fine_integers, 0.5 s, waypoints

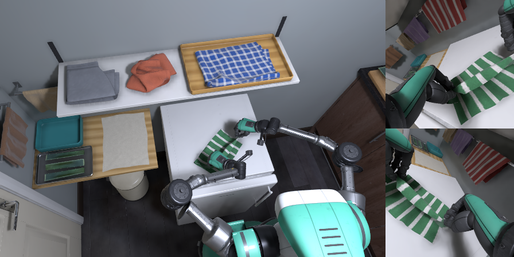R 589 23 99, 5 17 -98, 62 77 16, 0, tips 15 37 125, 21 51 126, 4 48 126, -13 47 122, -28 49 110. L 471 172 90, 17 5 -98, -79 -58 -16, 0, tips 15 -36 126, 22 -49 125, 5 -50 126, -13 -47 121, -27 -49 109. Base. Camera 19 432 1360, 45 -13 -88, -19 -98 4
58881,2340,9863,-10235,-29487,-2731,0,1496,3706,12485,2110,5081,12568,419,4763,12609,-1262,4694,12187,-2800,4928,10964,47128,17161,9033,-26890,13691,-1961,0,1492,-3551,12557,2201,-4930,12536,459,-4963,12554,-1294,-4713,12122,-2709,-4873,10900,0,0,0

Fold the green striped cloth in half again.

57706,1316,7707,-10203,-29157,-1452,0,1637,4961,12033,2020,4376,12296,454,4342,12394,-1259,4637,12181,-2773,5013,10960,46099,16292,7238,-27671,13997,-1634,0,1607,-5125,12086,2073,-4109,12226,427,-4658,12414,-1289,-4739,12160,-2746,-4941,10898,-6,-15,-1
